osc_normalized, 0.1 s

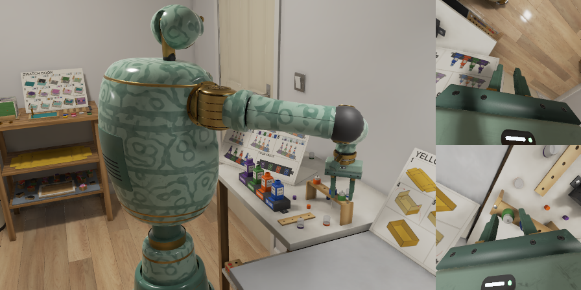R 470 -336 92, 1 0 -100, -51 86 -1, 44. L 420 379 177, 0 -1 -100, -14 99 -1, 24. Base. Camera -541 -1064 691, 55 77 -33, 81 -59 -3

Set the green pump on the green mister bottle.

[0.002, 0.000, -0.004, 0.000, 0.000, 0.000, 0.93, 0.000, 0.000, 0.000, 0.000, 0.000, 0.000, 0.57, 0.000, 0.000, 0.000]
